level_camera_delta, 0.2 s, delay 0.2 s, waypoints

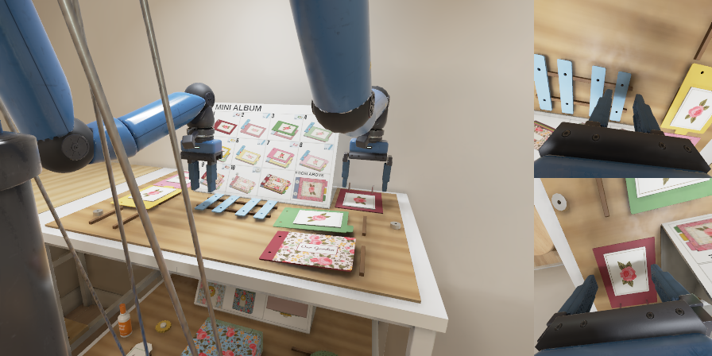R 273 249 799, 0 100 0, -95 0 32, 94. L -165 248 764, 0 100 0, -95 0 30, 38. Base. Camera 316, 0 28 96, 100 -1 0

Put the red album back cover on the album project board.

R505501514500498500500 L500500500 B500500500
